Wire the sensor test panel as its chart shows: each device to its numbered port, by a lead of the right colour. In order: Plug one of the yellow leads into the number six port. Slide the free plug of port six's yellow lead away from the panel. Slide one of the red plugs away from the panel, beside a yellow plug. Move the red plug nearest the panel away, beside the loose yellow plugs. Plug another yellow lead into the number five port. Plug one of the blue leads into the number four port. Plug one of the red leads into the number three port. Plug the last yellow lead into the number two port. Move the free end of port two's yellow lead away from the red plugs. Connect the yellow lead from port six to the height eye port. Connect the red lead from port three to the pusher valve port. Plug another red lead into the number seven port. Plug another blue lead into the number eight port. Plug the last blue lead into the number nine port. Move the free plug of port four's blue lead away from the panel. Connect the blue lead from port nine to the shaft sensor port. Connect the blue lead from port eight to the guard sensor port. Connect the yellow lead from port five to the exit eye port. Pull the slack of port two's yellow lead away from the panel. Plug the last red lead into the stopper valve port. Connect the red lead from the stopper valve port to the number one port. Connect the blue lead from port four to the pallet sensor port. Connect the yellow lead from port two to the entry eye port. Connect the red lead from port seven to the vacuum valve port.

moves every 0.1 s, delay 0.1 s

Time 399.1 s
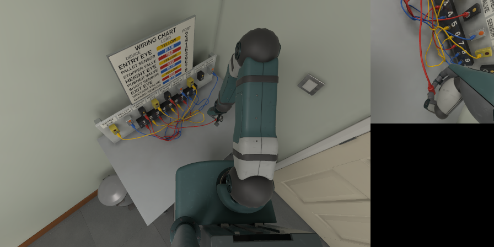C562 R553711368551586498433541562003t517533606i518558608m507545563e547567333

R510493537507474487500
R510493538506475487500
R509493538504475486500
R509493539504476486500
R509492539504476486500
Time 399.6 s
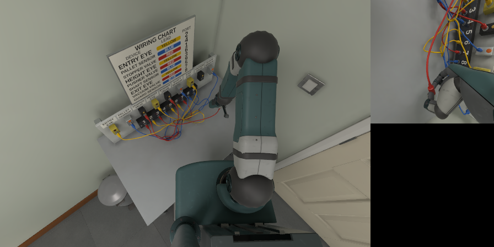C562 R559707390562570536421553531003t517533606i518558608m507545563e548570335

R507493538504476485500
R503493537503475485500
R496493535503474484500
R488494533502472484500t501507497i502490494
R480494531501471484500t500504498i501493495
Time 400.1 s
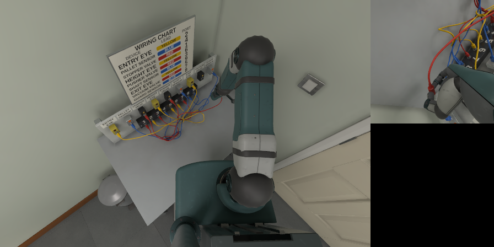C562 R561703409556553564430571503003t517533606i518558608m507545563e549575338

R476495528501471484500t500505498i502492495
R474495526501474486500t500506497
R474497522500478488500t500507497i502490494
R475499519500483492500t502510495
R479501515501489495500i502489494
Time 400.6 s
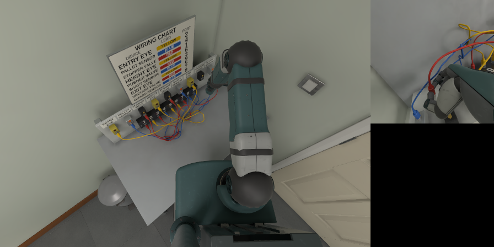C562 R549699426530539587458587475003t517533606i519558608m507545563e543580340

R482502510500494498500t501509496i502490495
R487502507500497499500t500506498i501493497
R493501504t500505498i501494497
hold
hold
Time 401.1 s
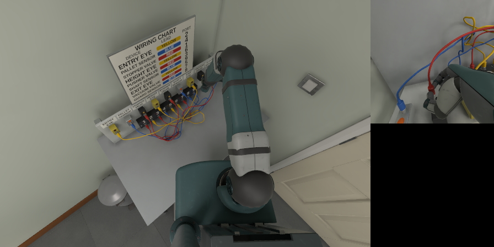C562 R539700432518537591469590470003t518533606i518558609m507545563e540584341

R499500499
R499500500500500500500
R496500503500498499500
R493500506499497499500
R492500507
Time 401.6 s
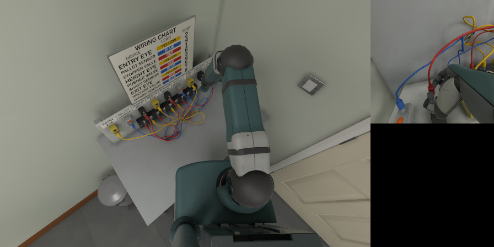C562 R538700433517537591469590469003t518533606i519558609m507545563e539584341

R493500507499499500500
R494500507
R495500505
R497500504
R498500503500500500500t500507497i501493496
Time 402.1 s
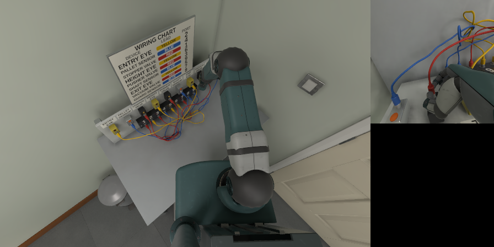C562 R535700436516538591470590467003t519533606i519558608m507545563e537586342

Rt500508496i501492496
Rt500509496i501491495
Rt499510495i501490495
hold
hold
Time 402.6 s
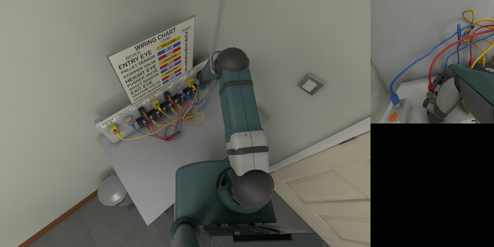C562 R535700436516539591470590467003t519533606i518558608m507545563e537586342

R499499504t500513494i503487493
R498498506t501519489i504482488
R496498508t501520488i504481487
R495498510500500501500t501521488
R494498511
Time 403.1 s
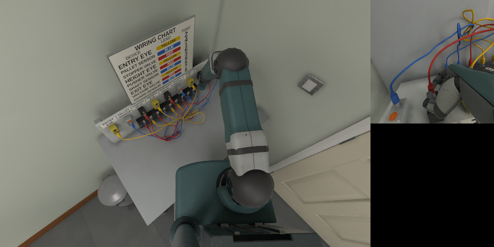C562 R534700437516539591470589467003t519533606i519558608m507545563e537587343

R494498511t500520488
hold
R496497508
hold
hold
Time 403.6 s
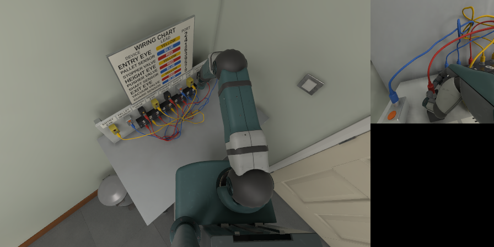C562 R533701438516540590470589466003t521534606i519558608m507545563e536588343

R499497505t500511495i502489495
R501497502501501500500t499500500i500499500
R501497501t500497500i500502500
Rt500495501i499504500
Rt499493501i499507499m500499503
Rt498496500i499507499m500499506
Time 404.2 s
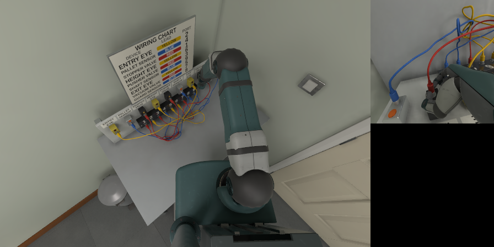C562 R534700438516539591469589467008t521530607i518562608m507545563e537587342

R501500500t498500500i500503500m500500506
R502498497t497497499i499504500m500500506
R502495492t498497500m500500505
R502491486m500500504
R504487482
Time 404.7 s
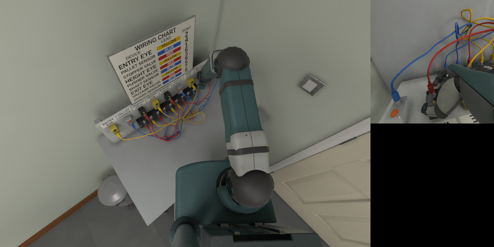C562 R534698436516539591469589467016t517525606i517570608m507544572e537585342

R509483478499501500500
R513481475499502500500m500500501
R518481472499503500500
R522481468498504500500
R525483466497504500500
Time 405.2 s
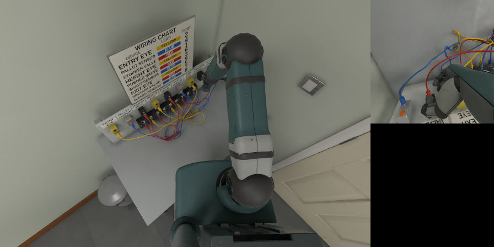C562 R540690424518540590469589467017t517525607i517570608m507544574e540572336

R527487466497505500500
R527492468497505500500
R526495470497505500500
R524499472497505500500
R524501473498505500500
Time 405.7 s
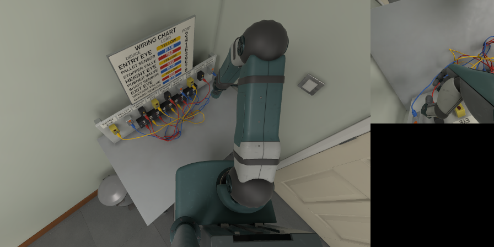C562 R554684405527544586465587466017t517525607i517570608m507544574e546559327

R523501475498505500500
R522501476498505500500
R519501478498504500500
R517501482499504500500
R511501488
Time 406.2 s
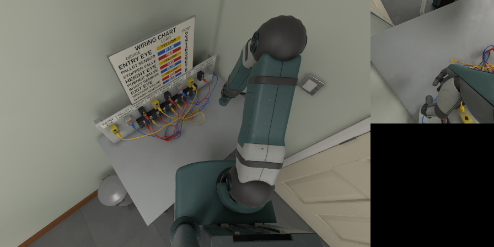C562 R565685392533547582463586466017t517525607i517570608m507544574e551555323

R506501495
R502500499
hold
hold
hold
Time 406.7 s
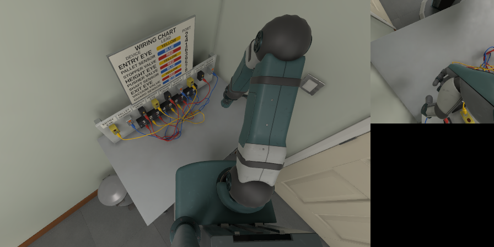C562 R567685390535547581462586466017t517525607i517570608m507544574e552554322

hold
hold
hold
hold
hold
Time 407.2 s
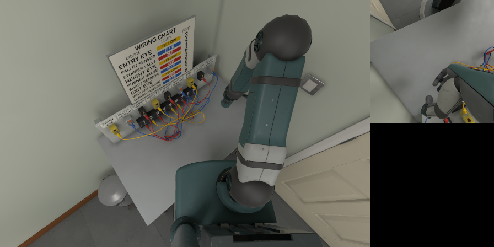C562 R567685390535547581462586466017t517525607i517570608m507544574e552554322

done
